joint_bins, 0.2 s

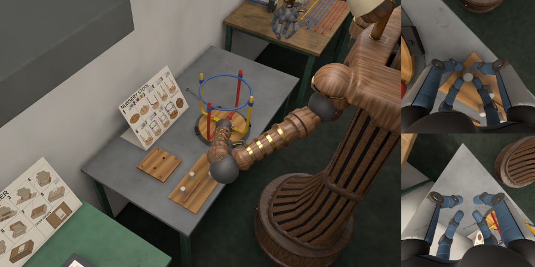R joints 83 88 -84 119 91 -96 -52, 539 -474 389, 0 0 -100, 4 100 0, 40, tips 0 -30 179, 30 0 179, 0 30 179, -30 0 179. L joints 64 75 -127 118 57 -67 63, 482 283 35, 0 0 -100, -100 5 0, 40, tips 0 30 179, 30 0 178, 0 -30 179, -30 0 179. Torso joints 381. Base. Camera -38 1306 1579, 35 -55 -75, -84 -54 1

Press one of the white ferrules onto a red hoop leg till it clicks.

128 128 128 128 128 128 128 53 128 128 128 128 128 128 128 128 128 128 128 128 128 128 128 128 128 128 128 39 128 124 128 124 128 128 128 132 128 132 128 128 128 128 128 128
